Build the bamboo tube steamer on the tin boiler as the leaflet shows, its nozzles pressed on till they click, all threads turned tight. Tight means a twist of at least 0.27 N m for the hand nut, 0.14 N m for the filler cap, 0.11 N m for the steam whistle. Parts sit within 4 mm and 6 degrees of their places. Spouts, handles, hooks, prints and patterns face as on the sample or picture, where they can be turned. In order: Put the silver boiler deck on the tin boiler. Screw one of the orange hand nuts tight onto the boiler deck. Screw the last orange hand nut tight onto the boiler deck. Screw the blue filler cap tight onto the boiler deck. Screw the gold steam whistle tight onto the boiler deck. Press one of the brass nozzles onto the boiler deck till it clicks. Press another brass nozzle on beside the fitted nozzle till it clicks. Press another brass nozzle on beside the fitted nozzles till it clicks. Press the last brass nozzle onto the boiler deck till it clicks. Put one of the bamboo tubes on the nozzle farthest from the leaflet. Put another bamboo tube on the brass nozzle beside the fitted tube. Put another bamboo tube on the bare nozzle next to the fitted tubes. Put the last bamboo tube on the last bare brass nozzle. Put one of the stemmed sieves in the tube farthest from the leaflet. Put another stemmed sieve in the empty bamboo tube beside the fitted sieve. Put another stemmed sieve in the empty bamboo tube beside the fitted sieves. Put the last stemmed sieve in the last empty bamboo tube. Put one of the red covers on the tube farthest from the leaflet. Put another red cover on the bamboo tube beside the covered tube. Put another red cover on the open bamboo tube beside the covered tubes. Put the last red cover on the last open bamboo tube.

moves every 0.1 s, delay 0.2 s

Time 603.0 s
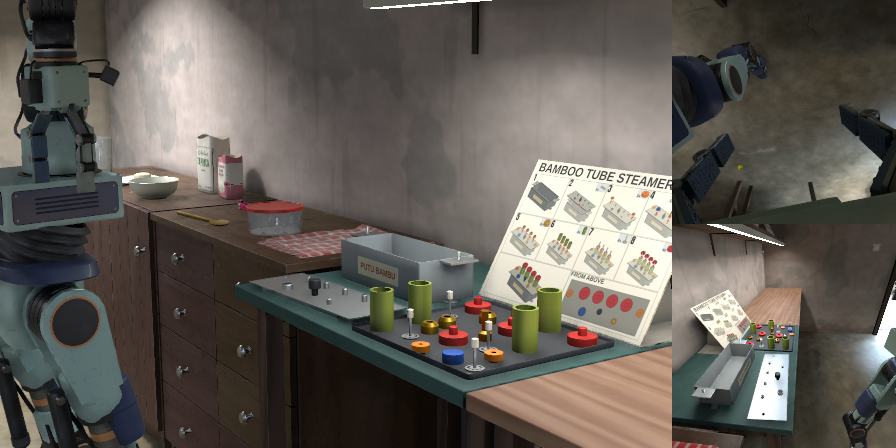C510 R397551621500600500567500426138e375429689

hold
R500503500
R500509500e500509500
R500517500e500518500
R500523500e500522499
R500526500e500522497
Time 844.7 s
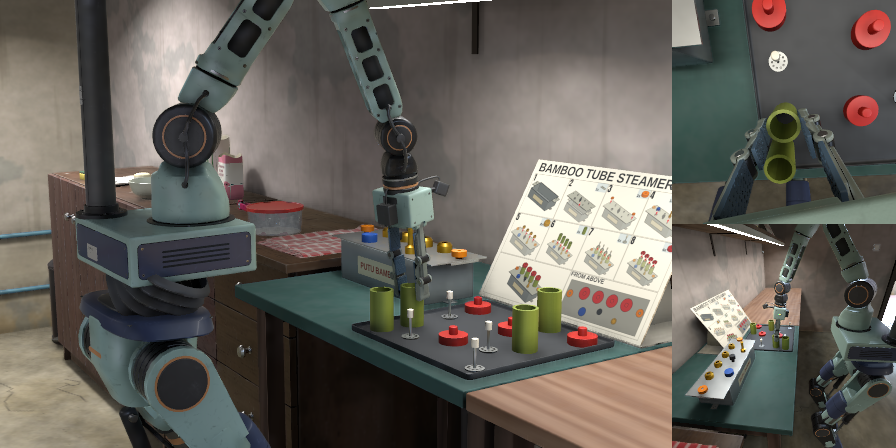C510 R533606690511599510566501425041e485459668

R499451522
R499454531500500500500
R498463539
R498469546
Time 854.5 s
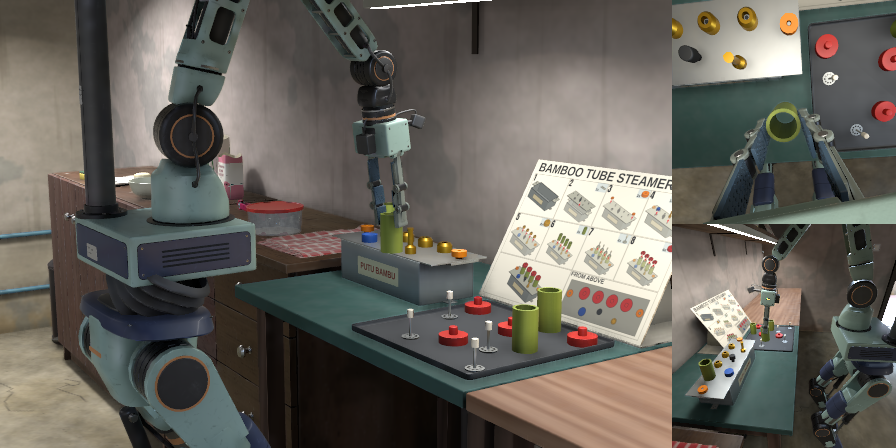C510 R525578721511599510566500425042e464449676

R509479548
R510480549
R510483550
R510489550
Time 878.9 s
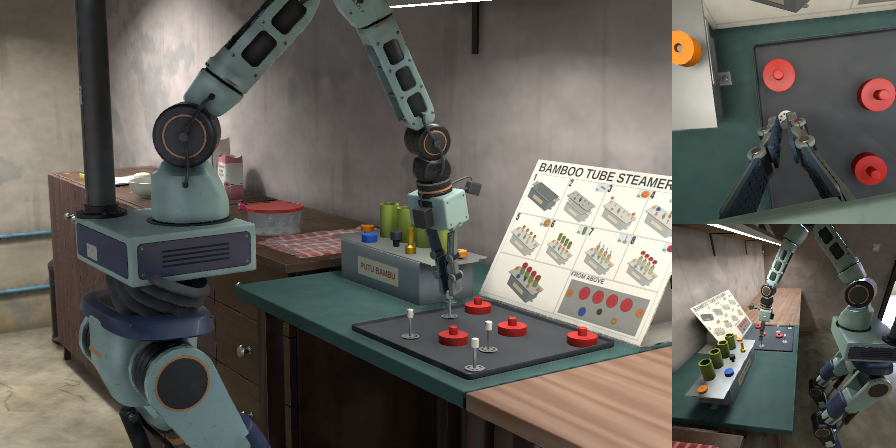C510 R552610703517598515566500425011e497467670

R498462506
R497456513
R495455521
R493457528
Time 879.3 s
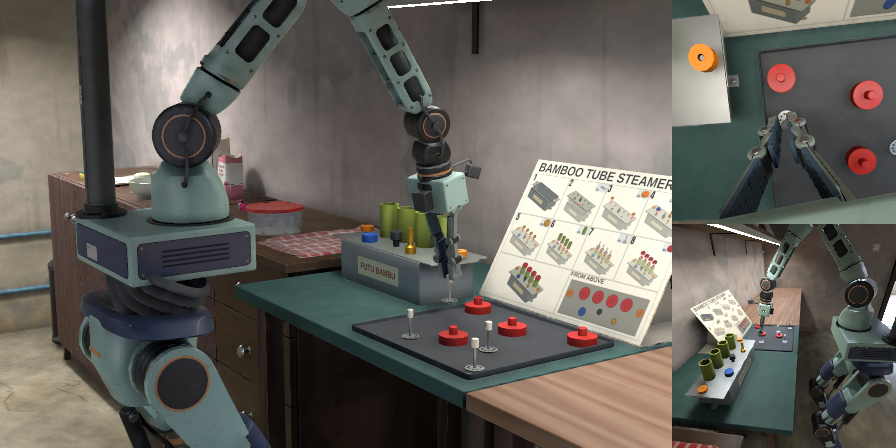C510 R552600704517597515566500425011e490462669

R491463535
R490469540
R489475543
R489478547
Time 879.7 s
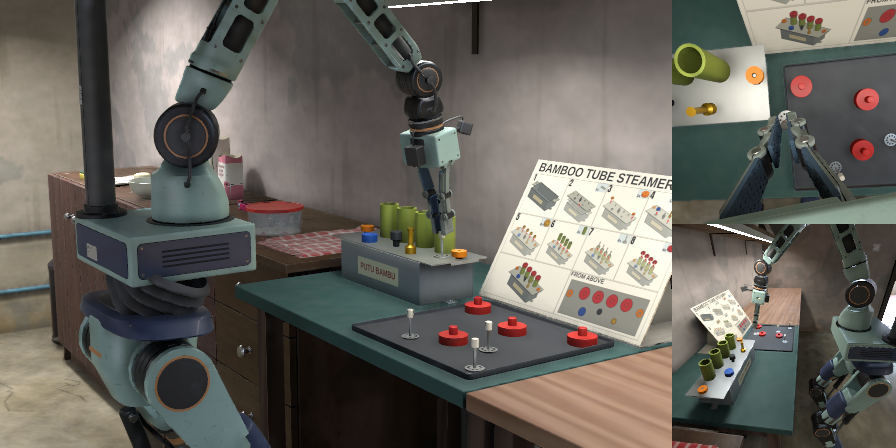C510 R548581716517597515566500425011e478455673

R488483548
R488486549e500502514
R488489549
R488491549
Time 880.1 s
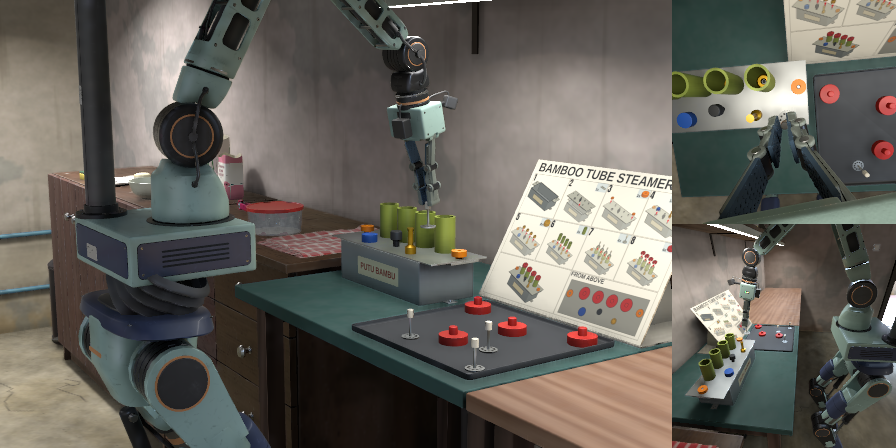C510 R543571736517598515566500425011e473454680

R487492550
R487493551
R488494550
R487494551
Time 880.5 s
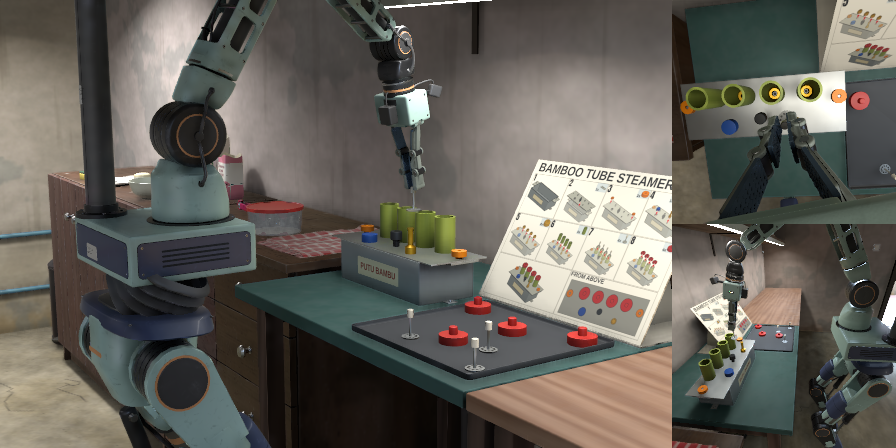C510 R537567758516598514566500425011e475456689

R487494550
R488494548
R489499543
R491506534
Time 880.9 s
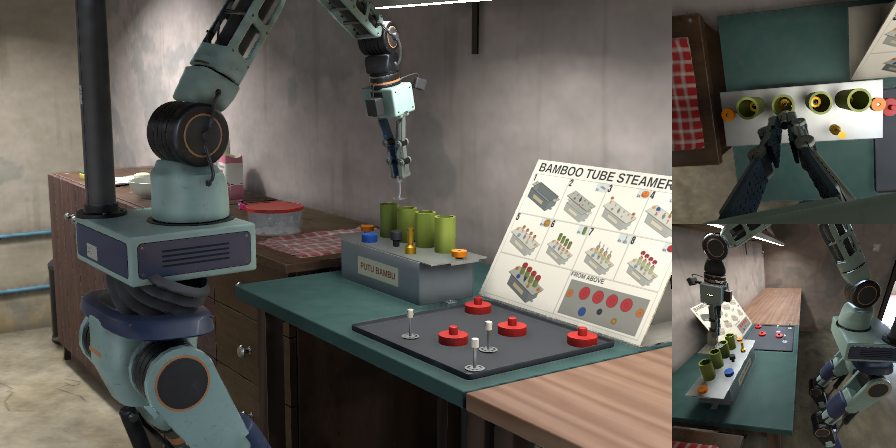C510 R531564780516598514566500425011e477461700

R495511521
R498513509
R499508503
R500503500
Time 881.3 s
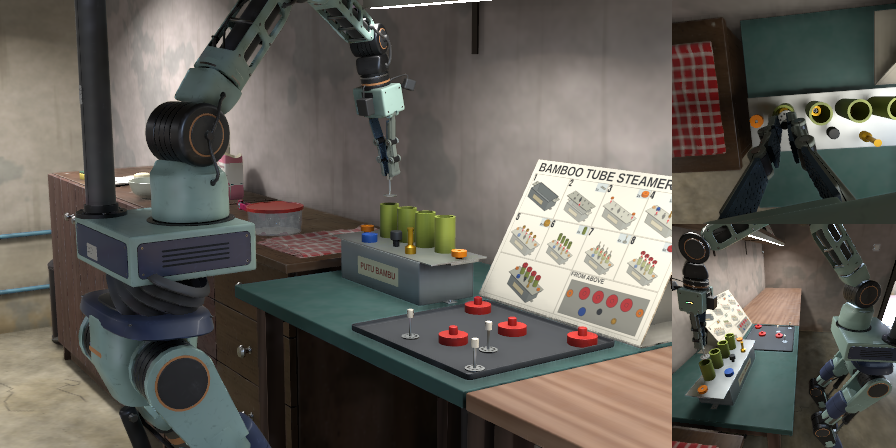C510 R527566795516598514566500425011e478468710

hold
hold
hold
R500501500501500499500
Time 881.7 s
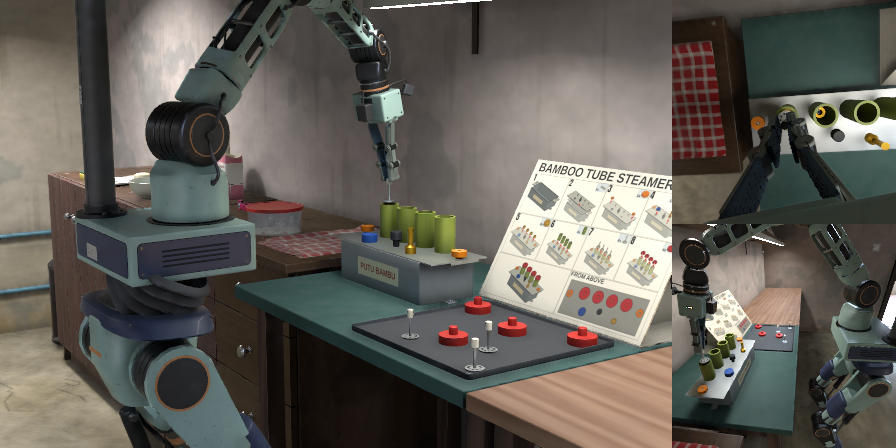C510 R527568795516598515566500425011e478469711

R499502499502500498500
R499503499
R500505500
R500506501
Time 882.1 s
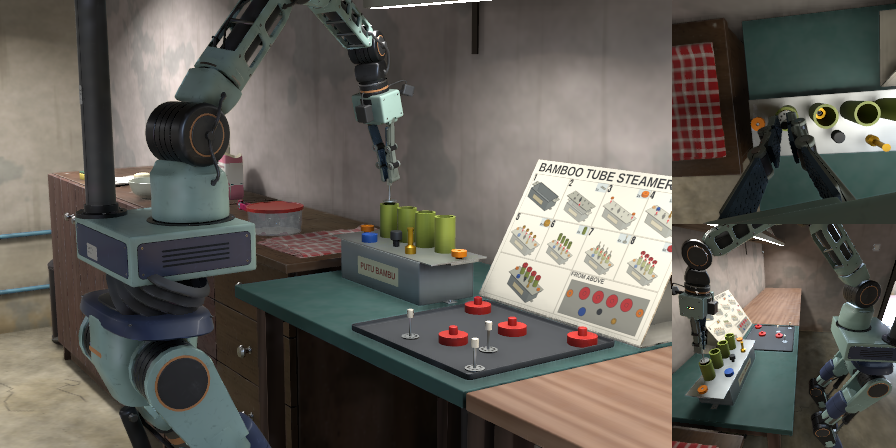C510 R527569795518597516567500425011e477468710

R500506500
R500505499
R500506499
R500506500
